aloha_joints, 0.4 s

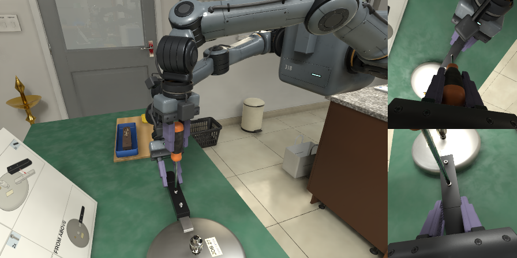R joints 81 -8 -95 26 -47 32 -130, 666 131 55, 8 70 -71, 99 -11 0, 33. L joints 117 5 -138 52 -67 47 -121, 664 177 207, 5 0 -100, -97 -22 -5, 30. Torso joints 393. Base. Camera 827 649 499, -36 -81 -45, -91 41 0
[2.039, 0.087, -2.415, 0.903, -1.169, 0.815, -2.116, 0.32, 1.408, -0.133, -1.666, 0.457, -0.821, 0.560, -2.269, 0.35, 0.393, 0.000, 0.000, 0.000]

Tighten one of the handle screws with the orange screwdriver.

[2.023, 0.083, -2.370, 0.852, -1.245, 0.796, -1.927, 0.00, 1.408, -0.132, -1.664, 0.458, -0.820, 0.560, -2.268, 0.01, 0.393, 0.000, 0.000, 0.000]
